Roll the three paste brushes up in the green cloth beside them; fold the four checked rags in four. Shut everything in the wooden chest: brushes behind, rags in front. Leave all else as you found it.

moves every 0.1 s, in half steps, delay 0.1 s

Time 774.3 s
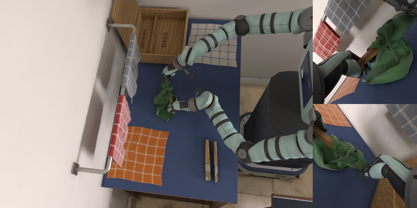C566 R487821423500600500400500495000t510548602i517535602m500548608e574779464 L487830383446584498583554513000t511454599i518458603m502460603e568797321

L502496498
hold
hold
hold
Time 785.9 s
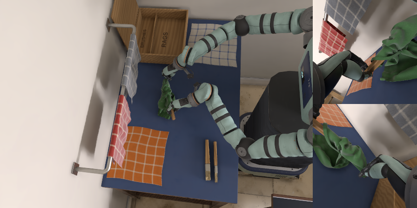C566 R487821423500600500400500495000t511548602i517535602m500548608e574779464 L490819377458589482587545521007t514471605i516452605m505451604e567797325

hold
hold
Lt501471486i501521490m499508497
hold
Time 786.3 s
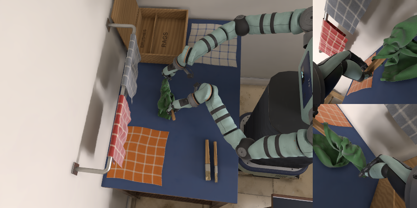C566 R487821423500600500400500495000t511548602i517535602m500548608e574779464 L490819377458589482587545521007t513471604i516452606m504451605e567797325

hold
hold
hold
hold
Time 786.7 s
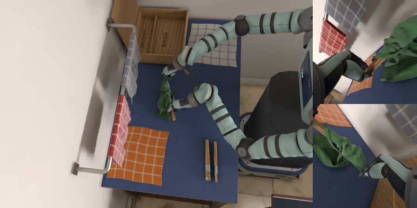C566 R487821423500600500400500495000t511548602i517535602m500548608e574779465 L490819377458589482587545522007t513471604i516452606m503451605e567797325

hold
Lt500471486m501508496
hold
hold
hold
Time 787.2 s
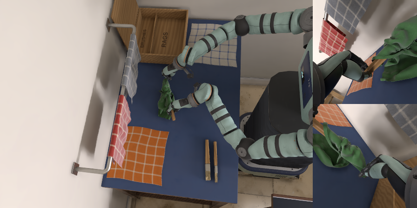C566 R487821423500600500400500495000t511548602i517535602m500548608e574779465 L490819377458589482587545521007t512471604i516452606m503451605e567797325

hold
hold
hold
Lt504472487m501511495
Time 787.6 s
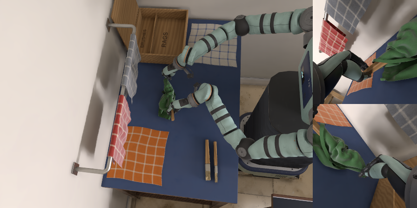C566 R487821423500600500400500495000t510548602i517535602m500548608e574779465 L490819377458589482587545521007t509471604i516452605m503449605e567797325

hold
hold
L502496498
L503496496
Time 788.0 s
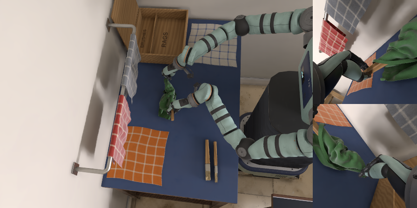C566 R487821423500600500400500495000t510548602i517535602m500548608e574779465 L490819377458589482587545521007t509471604i516453605m505449605e567797325

L503496492
L503496492t505472486i500520490
L505498491
L505498491
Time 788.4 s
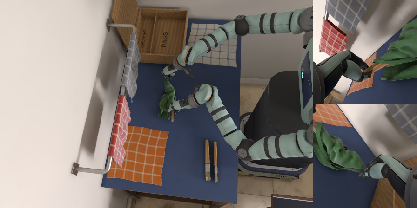C566 R487821423500600500400500495000t510548602i517535602m500548608e574779465 L490819375458589482587545521007t509471604i517453605m505449605e568798323

L503496492t506471487i498519491
L503496492
L503496492
L503496492e495494493
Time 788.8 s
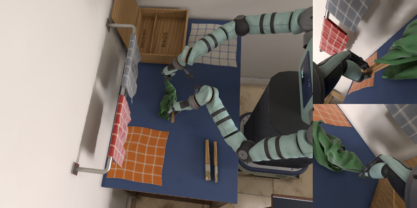C566 R487821423500600500400500495000t510548602i517535602m500548608e574779465 L491819373458589482587545521007t510472604i519454605m505449605e568798322

L503496494t507470486
hold
hold
L502496498
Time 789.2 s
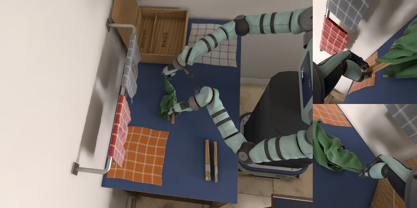C566 R487821423500600500400500495000t510548602i517535602m500548608e574779464 L491819373458589482587545521008t510472604i519454605m505450605e568798321

hold
L503496496
L503496494t508470486i498519490
L503496492
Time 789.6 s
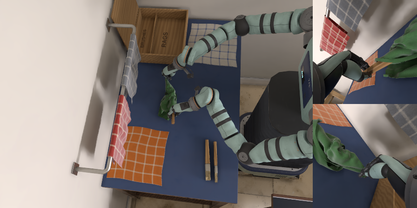C566 R487821423500600500400500495000t510548602i517535602m500548608e574779464 L491819372458589482587545521008t511472604i518454605m505450605e568798320

L503496492
L505496491
L505496491
L503498492i500519490m499508496
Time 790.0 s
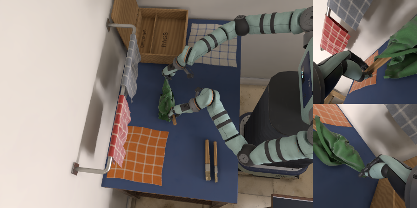C566 R487821423500600500400500495000t510548602i517535602m500548608e574779464 L491819370458589482587545521007t513472605i516453605m505452604e569798319

L503498492
L503496492
L503496494
L503496496
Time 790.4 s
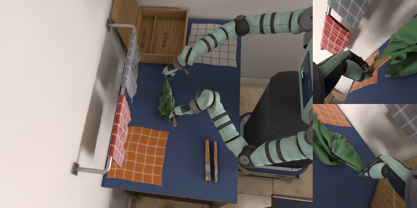C566 R487821423500600500400500495000t510548602i517535602m500548608e574779464 L492819369458589482587545521007t514472605i518453605m503452604e569799317

hold
hold
L502496498
L501496496
L503496494t504470485i498520490
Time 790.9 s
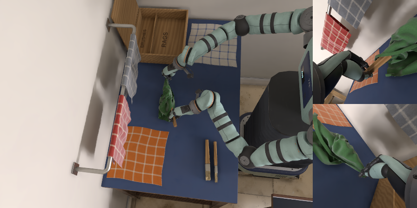C566 R487821423500600500400500495000t511548602i517535602m500548608e574779464 L492819368458589482587545521007t514472605i518453605m503452604e569799317

L503496492
L503496492
L503496492
L503496492
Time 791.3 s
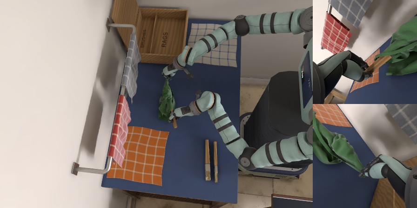C566 R487821423500600500400500495000t511548602i517535602m500548608e574779464 L492819366458589482587545521007t513472605i517453605m503451604e570799315

L505498491
L505498489
L503496490t503470486i499520490m501508496
L503496494
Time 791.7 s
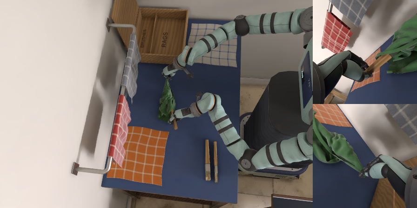C566 R487821423500600500400500495000t511548602i517535602m500548608e574779464 L492819365458589482587545521007t513472605i517453605m503451604e570799314

L503496496
hold
L502496498
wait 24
L502496498
L503496496
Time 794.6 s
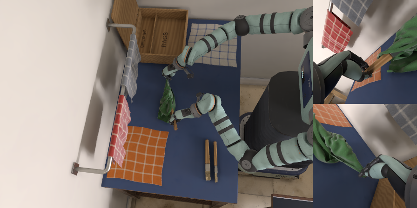C566 R487821423500600500400500495000t511548602i517535602m500548608e574779464 L492819364458589482587545521007t513472605i518453605m504451604e570799313

L503496492
L503496490
L503496490
L504496487
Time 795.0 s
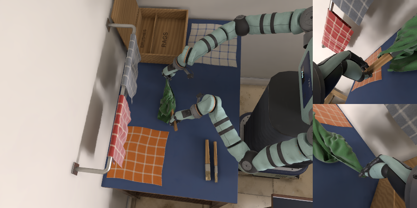C566 R487821423500600500400500495000t511548602i517535602m500548608e574779464 L493819363458589482587545521007t513472605i518453605m504451604e571800312

L504498487e496496488
L504498487
L502496488
L502496486t502470485m500507497
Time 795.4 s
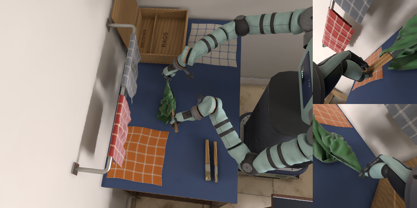C566 R487821423500600500400500495000t511548602i517535602m500548608e574779464 L493819361458589483587545521007t513472605i518453605m504451604e571799310

hold
L503498490
hold
hold
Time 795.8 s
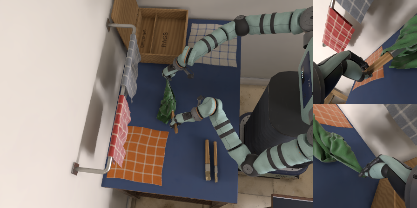C566 R487821422500600500400500494000t511548602i517535602m500548608e574779464 L493819360458589482587545521007t513472605i518453605m504451605e571800309

hold
L503496492
L503496490
L502496488
L504496485
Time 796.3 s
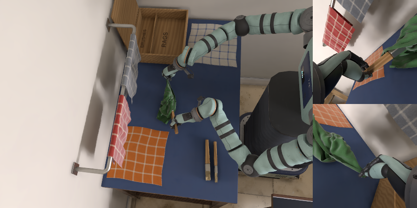C566 R487821423500600500400500495000t510548602i517535602m501547608e574779464 L493819359458589482587545521007t513472604i518453605m504451605e572800308

Rm504483491 L504496487
L503496492m501510496
L503496492
L505496489
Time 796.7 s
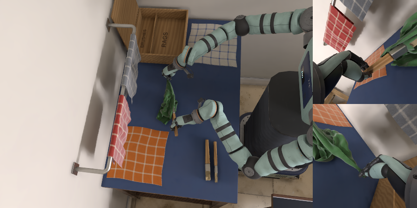C566 R487821423500600500400500495000t511548602i517535602m501547608e574779464 L494819356458589482587545521007t511472604i518453605m505450605e572800306

L505496489m500509497
L503496492
L503498492
L503498492
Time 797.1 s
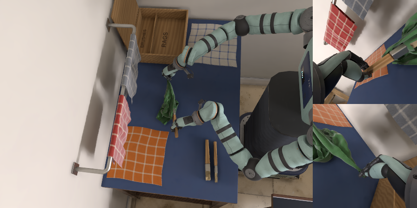C566 R487821423500600500400500495000t511548602i517535602m501547608e574779464 L494819355458589482587545521007t512471604i518453605m505450606e573800305

hold
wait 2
L501496496
L501494494
L503494492
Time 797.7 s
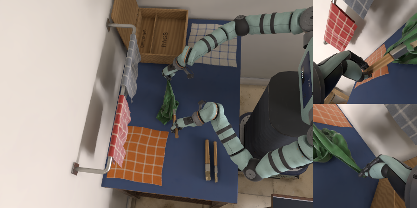C566 R487821423500600500400500495000t511548602i517535602m501547608e574779464 L494819354458589482587545521007t512472604i518453605m505450606e573800304

L505496489
L504496487t505470486m499508496
L502496488
L502498488
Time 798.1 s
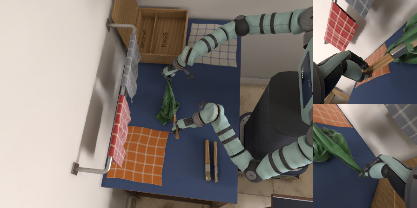C566 R487821423500600500400500495000t511548602i517535602m501547608e574779464 L495818353458589482587545521008t513472604i518453605m505450605e574800302

L504498485
L504496485
L502496486e496492488
L502496486
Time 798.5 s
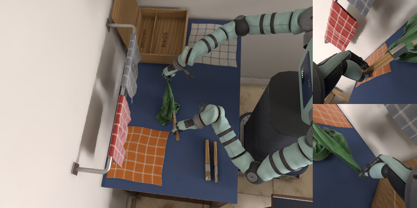C566 R487821422500600499400500495000t511548602i517535602m501548608e574779464 L495819351458589483587545521008t514472605i518453605m505450605e574800301

L502496488
L503498490
hold
hold
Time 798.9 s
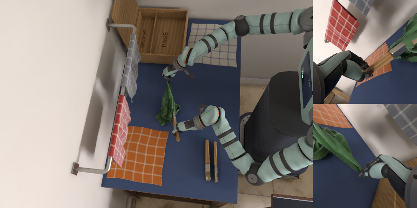C566 R487821422500600499400500494000t511548602i517535602m501548609e574779464 L495819350458589483587545521008t514472605i518453605m505451605e574800300

L501496492
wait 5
Lt502470486m500509496
hold
hold
L501496490
L502496488
L502496488m499508496
L502496486
L502498484
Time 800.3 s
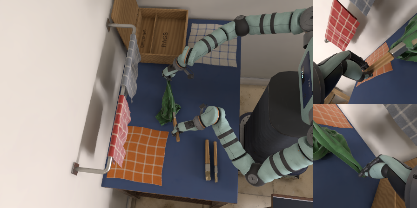C566 R487821422500600499400500494000t511548602i517535602m501548609e574779464 L495818350458589483587545521008t514472605i518453605m505451605e574800299

L502498484
L502496486
L502496488
hold
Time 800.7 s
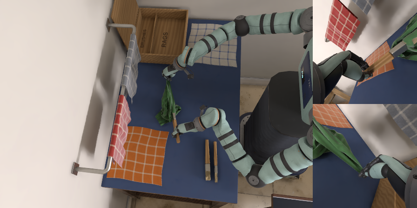C566 R487821422500600499400500494000t511549601i517535602m502545608e574779464 L495819348458589483587545521008t514472605i518453605m505451605e575800298

Rt505520488
L501496492
hold
Rm501495497
